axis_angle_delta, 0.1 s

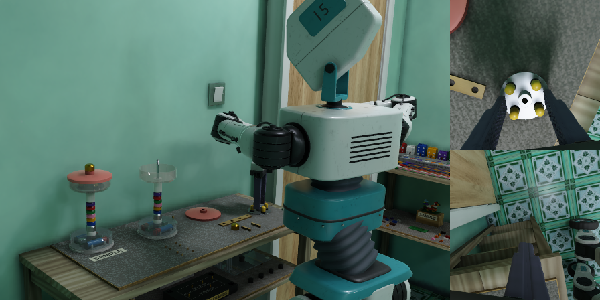R 420 -319 107, 0 0 -100, -98 18 0, 0. L 482 -104 41, 0 0 -100, 59 -81 0, 58. Base. Camera -855 1059 621, 78 -58 -21, -59 -81 3

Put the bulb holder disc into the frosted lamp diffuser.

right position: 0.0 0.0 0.0; gripper: 0.0
left position: -0.1 -0.1 -0.7; rotation: -0.32 -0.62 -0.71 0.1
base: 0.0 0.0 0.0
